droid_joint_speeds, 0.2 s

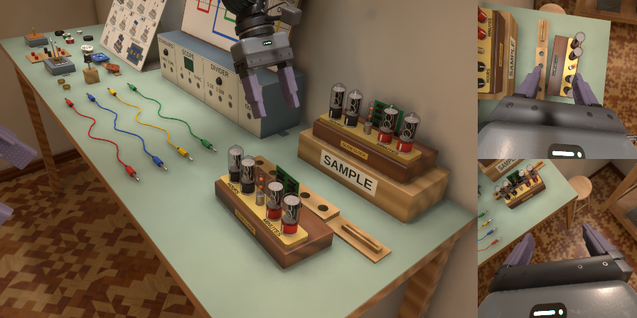R joints 15 38 -43 124 -57 -38 -122, 357 -27 1132, 26 59 -76, 90 -43 -2, 94. L joints -2 95 -63 128 7 -31 -96, 294 404 1074, 51 -4 -86, -9 -100 0, 62. Torso joints 698. Base. Camera 776 -32 1381, -68 50 -54, 59 81 0

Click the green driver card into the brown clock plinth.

[0.00, 0.00, 0.00, 0.00, 0.00, 0.00, 0.00, 0.00, -0.09, 0.29, -0.14, 0.24, 0.28, 0.01, -0.05, 0.00, 0.000, 0.000, 0.000, 0.00]
